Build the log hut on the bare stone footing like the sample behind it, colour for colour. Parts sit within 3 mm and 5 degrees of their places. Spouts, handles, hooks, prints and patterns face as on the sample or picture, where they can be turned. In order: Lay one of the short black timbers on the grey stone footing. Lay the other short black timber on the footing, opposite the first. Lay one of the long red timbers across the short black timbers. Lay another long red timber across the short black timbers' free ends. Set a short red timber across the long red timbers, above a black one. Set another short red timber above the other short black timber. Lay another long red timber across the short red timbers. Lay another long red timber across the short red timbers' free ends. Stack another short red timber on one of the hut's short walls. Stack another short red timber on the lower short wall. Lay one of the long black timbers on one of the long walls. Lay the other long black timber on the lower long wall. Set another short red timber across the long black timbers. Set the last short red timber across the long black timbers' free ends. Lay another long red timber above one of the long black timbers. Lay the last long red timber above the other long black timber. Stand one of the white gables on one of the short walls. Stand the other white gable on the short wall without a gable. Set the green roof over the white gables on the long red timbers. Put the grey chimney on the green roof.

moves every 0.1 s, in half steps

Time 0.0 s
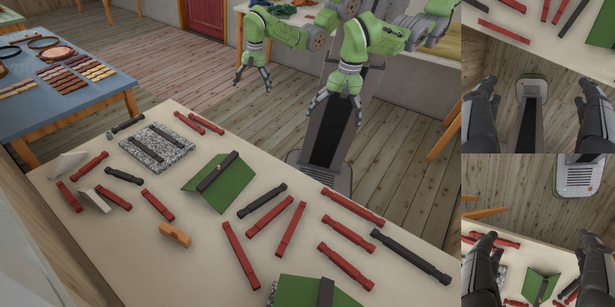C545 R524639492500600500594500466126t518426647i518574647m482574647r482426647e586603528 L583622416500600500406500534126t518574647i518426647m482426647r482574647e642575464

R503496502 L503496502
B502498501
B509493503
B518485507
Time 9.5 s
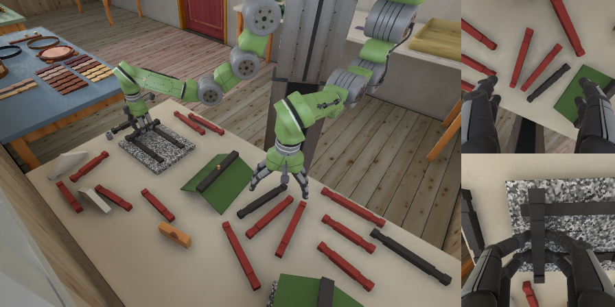C545 R407676462500600500577500436016t518484646i518516646m482516646r482484646e481632472 L537646362500600500402500517126t518574647i518426647m482426647r482574647e587599419

R503500502503500500500
R502506501
R502508501
R502506501
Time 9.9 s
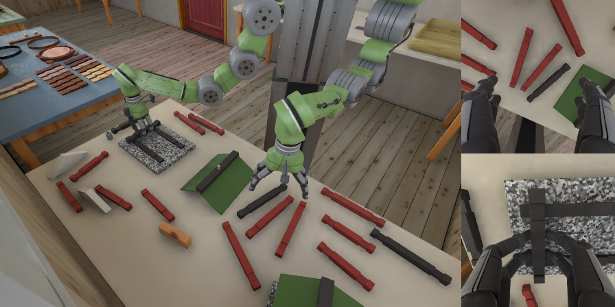C545 R407678462500600501577500436016t518484646i518516646m482516646r482484646e481633472 L537646363500600500402500517126t518574647i518426647m482426647r482574647e587599419

R503506502
R503506502
R503506502
R502506501
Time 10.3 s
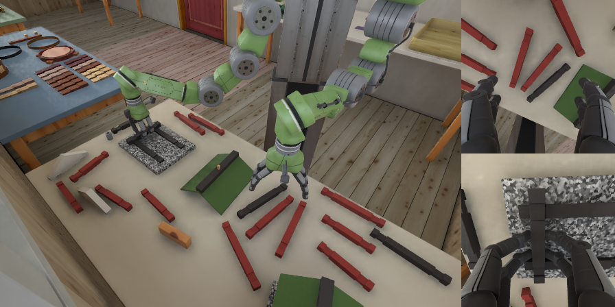C545 R407680462500600501577501436016t518484646i518516646m482516646r482484646e482634472 L537646363500600500402500517126t518574647i518426647m482426647r482574647e587599419

R502506501
hold
hold
R503496502
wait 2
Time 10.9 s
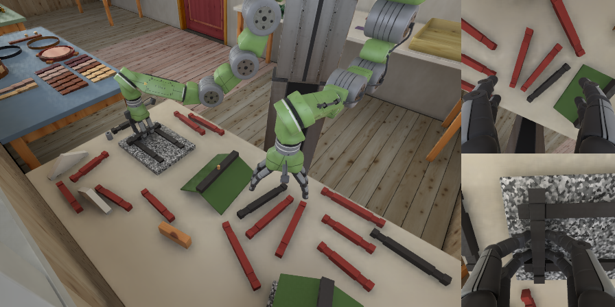C545 R407681462500600501577501436016t518484646i518516646m482516646r482484646e482634472 L537646363500600500402500517126t518574647i518426647m482426647r482574647e587599419

Rt500506498i500490497m500490497r500509497
Rt500501500i500499500m500499500r500501500
R503494502t500499500i500501500m500501500r500499500
Rt500499500i500502500m500502500r500499500
Rt500498499i500502499r500498499
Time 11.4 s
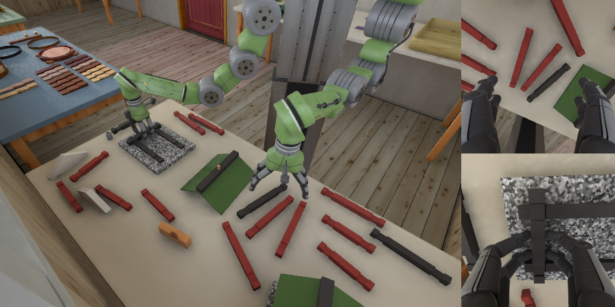C545 R407681462500600501577501436021t518482647i518519647m482519647r482482647e482634472 L537646363500600500402500517126t518574647i518426647m482426647r482574647e587599419

Rt500497500i500502500m500502500r500498500
R503492500t500492500i500508500m500508500r500491500
R503488500
R502476501t500495500
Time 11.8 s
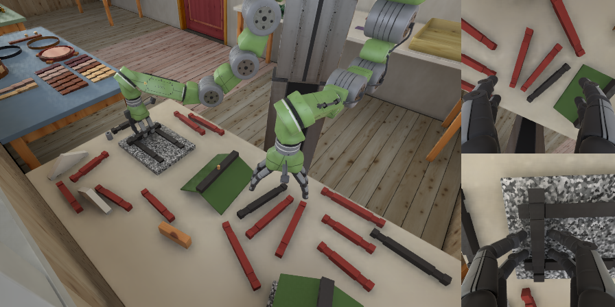C545 R407680462500600501577501436035t518475646i518525647m482525647r482475647e482634472 L537646363500600500402500517126t518574647i518426647m482426647r482574647e587599419

R498464506t500498500
R481458524
R461462543498502499500t500499500
R433476569
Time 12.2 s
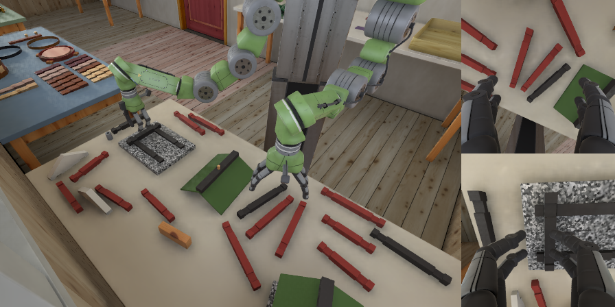C545 R401673467501600500577500436038t518473646i518527647m482527647r482473647e477630473 L537646362500600500402500517126t518574647i518426647m482426647r482574647e587599419

R415490586500502500500
R409504589
R421514580500504503500
R449518554
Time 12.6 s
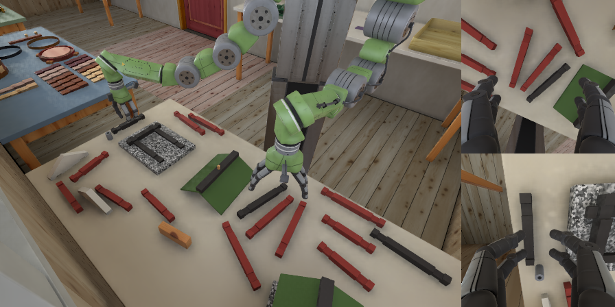C545 R384675485501600500575499434038t518473646i518527647m482527647r482473647e461618480 L536646363500600500402500517126t518574647i518426647m482426647r482574647e587599419

R475516529
R493510509
hold
R503498502
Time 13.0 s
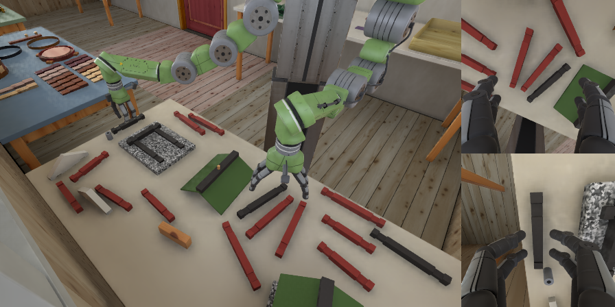C545 R381678487501600500575500434038t518473646i518527647m482527647r482473647e458615482 L537646362500600500402500517126t518574647i518426647m482426647r482574647e587599419

hold
R503500502t500502500i500497500m500497500r500503500 L503496502
R503516502t500505500i500495500m500494500r500505500 L510496503500498500500
R503532502i500495500r500505500 L522498502500494500500
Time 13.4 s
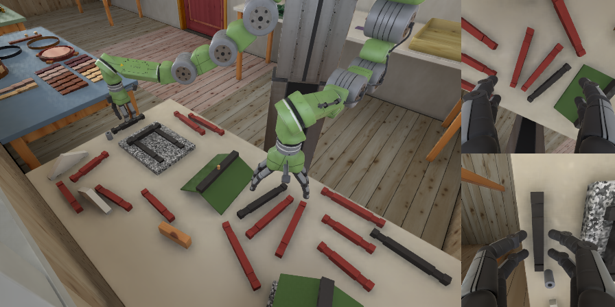C545 R381681487500600501575500434032t518476646i518524647m482523647r482476647e458615482 L538646363500600500401500516126t518574647i518426647m482426647r482574647e587599419

R504536501t500505500i500495500m500494500r500505500 L553498501500486500500
R503526500499500502500t500505500i500495500m500494500r500505500 L584498500500478500500
R504516501t500505500i500495500m500494500r500505500 L614498501500472500500
Rt500505500i500495500m500494500r500505500 L631502502500468500500
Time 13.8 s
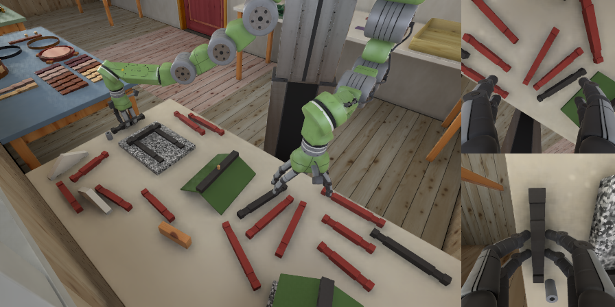C545 R381686487500600500575500434020t518482646i518518647m482517647r482481647e458615482 L556646362500600500400500500126t518574647i518426647m482426647r482574647e597602423

Rt500505500i500495500m500499500r500505500 L638512499500464500500
R504494501t500502499i500496498m500495498r500504498 L638520499501464498500
R504484501t500506497i500489495m500488495r500511495 L636526498501464498500e556536526
R507468498t500511495i500482492m500481492r500516493 L638530499501464498500e551540525
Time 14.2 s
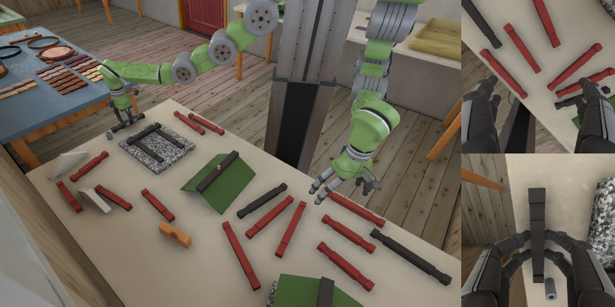C545 R381685487500600500575500434017t518483646i518516646m482516647r482483646e458615482 L584651362499600500403499474126t518574647i518426647m482426647r482574647e610608430

R522440485t500512495i500482493m500480492r500518493 L641534499501462498500
R540420468m500481492 L641532499501464498500
R569436445 L641534499501464498500
R589462425 L636532498501464498500
